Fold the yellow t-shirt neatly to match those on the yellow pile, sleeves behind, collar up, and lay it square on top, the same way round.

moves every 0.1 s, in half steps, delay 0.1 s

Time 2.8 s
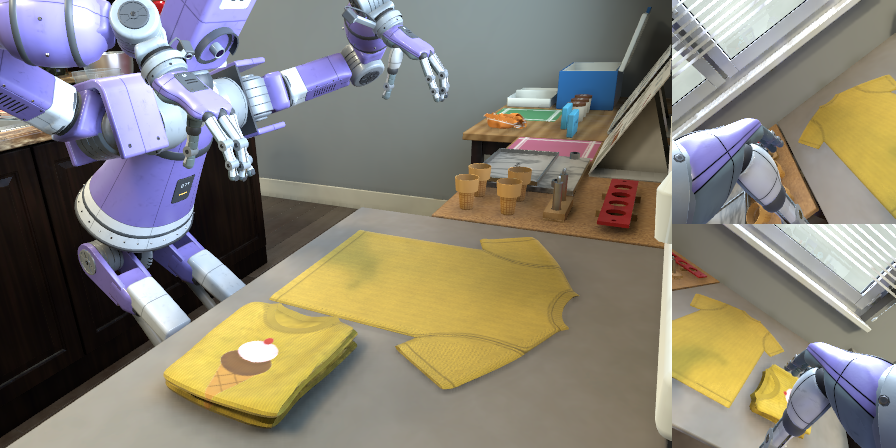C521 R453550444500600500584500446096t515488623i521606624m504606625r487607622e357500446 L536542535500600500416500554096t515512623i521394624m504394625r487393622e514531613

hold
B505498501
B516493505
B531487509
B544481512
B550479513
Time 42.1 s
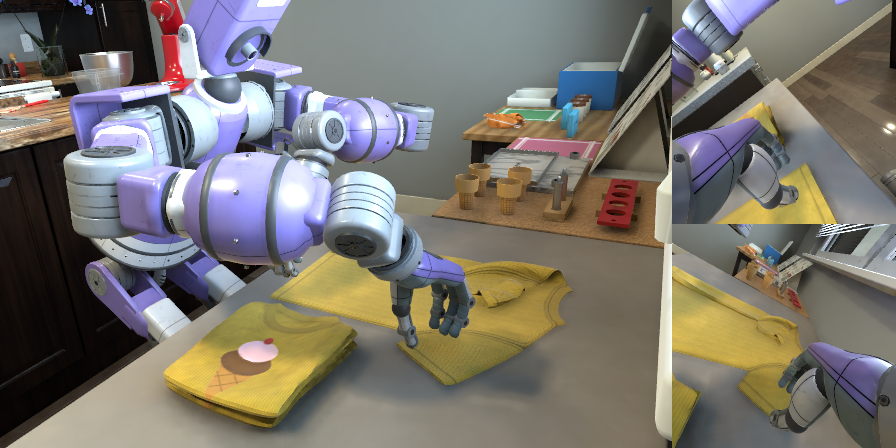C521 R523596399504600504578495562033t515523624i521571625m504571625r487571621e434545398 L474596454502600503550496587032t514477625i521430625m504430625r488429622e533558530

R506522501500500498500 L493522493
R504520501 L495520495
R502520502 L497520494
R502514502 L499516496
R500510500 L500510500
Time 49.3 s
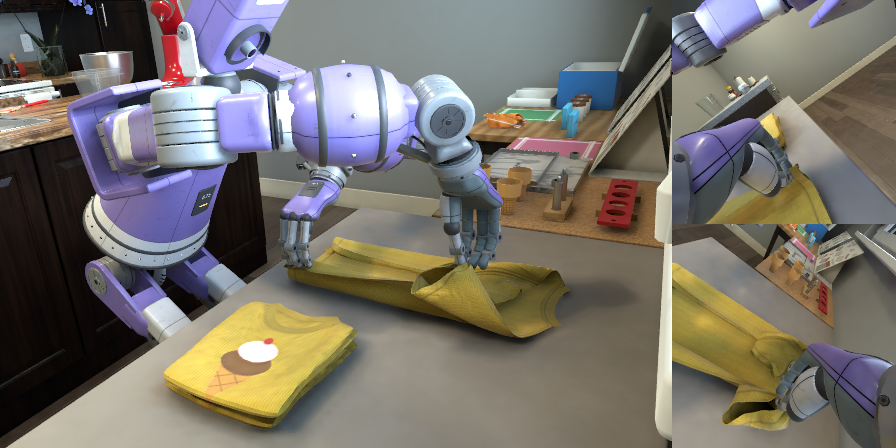C521 R539582421493597475564524573000t516543622i520557624m504555624r488553621e456530410 L478598462489597480548523585000t516456622i521442625m504444624r488447622e536567553

R526492548487492505500 L512496518491500506500
R525502546487494505500 L509498517489500506500
R525510542487494505500 L507502515491500506500
R525514544486494503500 L507504515491500506500
R523516542486494503500 L507506515491500506500
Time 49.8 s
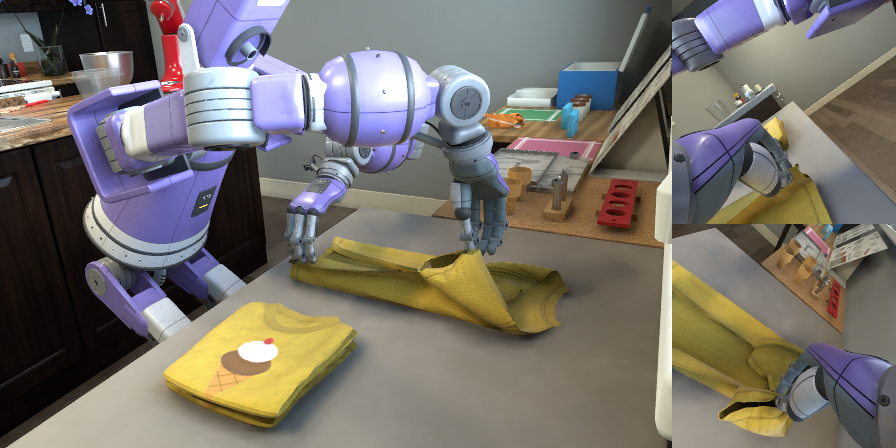C521 R545582431491593464559534573000t516543622i520557624m504555624r488553621e465527418 L479597465485595473547531583000t516456622i521442625m504444624r488447622e535569562

R520520539486494503500 L507508513491498504500
R519524537486494503500 L507508513491498504500
R519528537486494503500 L509508513491500506500
R519530533486494503500e530502539 L506510511491500506500
R516532531486494503500 L506512511491500506500
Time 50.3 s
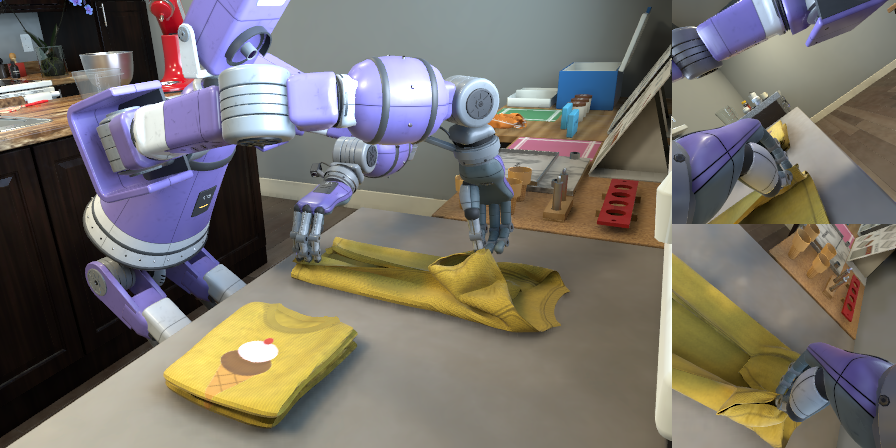C521 R550587441491587452554545571000t516543622i520557624m504555624r488553621e473528427 L481599468481591464544540580000t516456622i521442625m504444624r488447622e533572571

R514532528486494503500 L506512509491500504500
R510536522486494503500 L503514507491500506500
R510538518486494503500 L503514507491500506500
R507538515486494503500 L503514506493500505500
R504540511484494503500 L503514504491500504500
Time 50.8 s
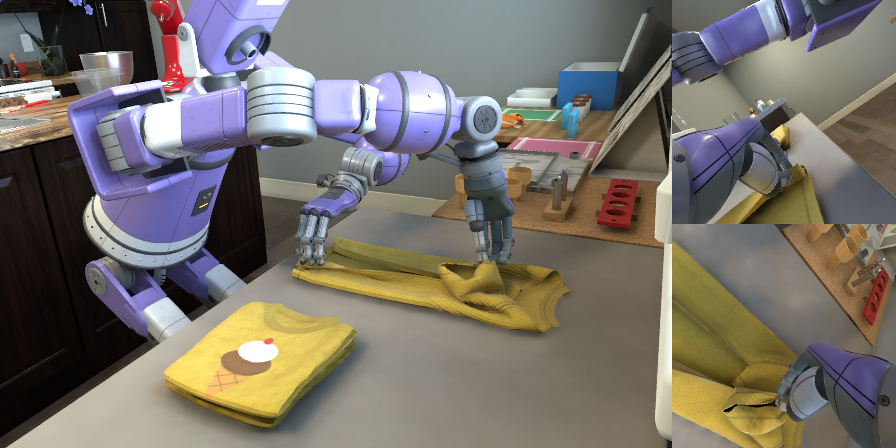C521 R554596447491580441549555568000t516543622i520557624m504555624r488553621e480530436 L482602471476587457542549576000t516456622i521442625m504444624r488447622e530574578

R503536507486496501500 L501514504491500504500
R501524504490498500500
R500508502496498501500
hold
hold
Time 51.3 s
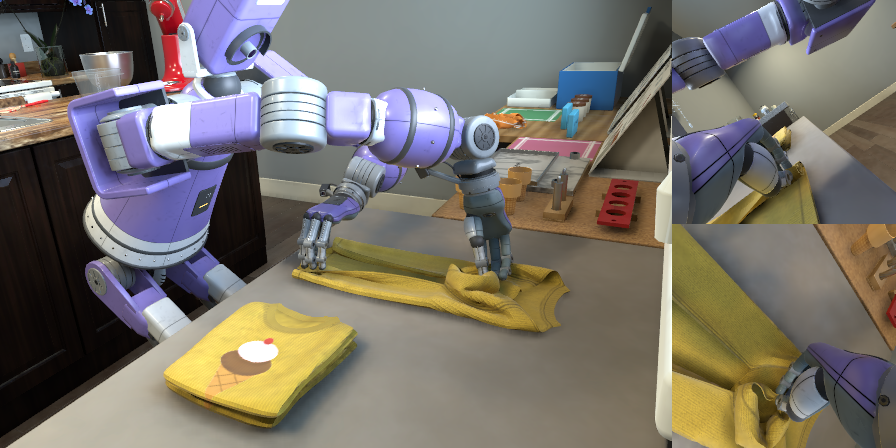C521 R555603449492574433546562563000t516544622i520557624m504555624r488553621e483534441 L483604471474584452541554573000t516456622i521442625m504444624r488447622e529575581

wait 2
R503498504
R505498507 L502500502
R508498511
R509496513 L503500504
R509496515
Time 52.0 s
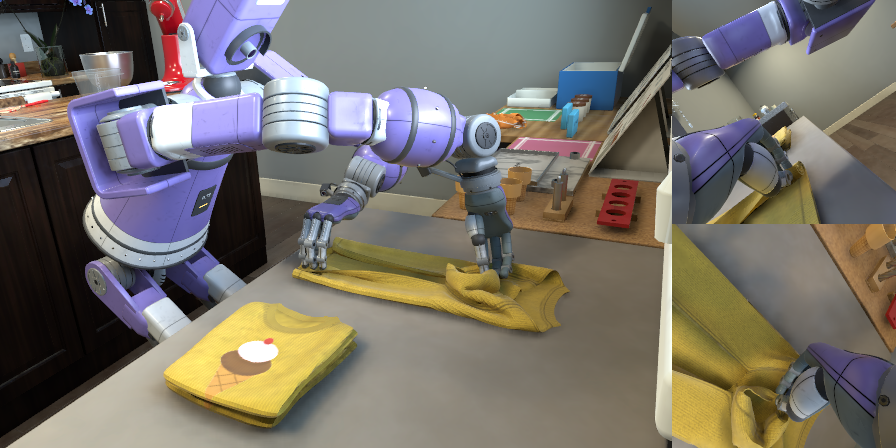C521 R556602450492574433546562564000t516544622i520557624m504555624r488553621e484534442 L483604471474584452541554573000t516456622i521442625m504444624r488447622e529575582

R509496515 L501500504
R508498511e506512509
R508498509e503514506 L500500502
Re503510504
hold
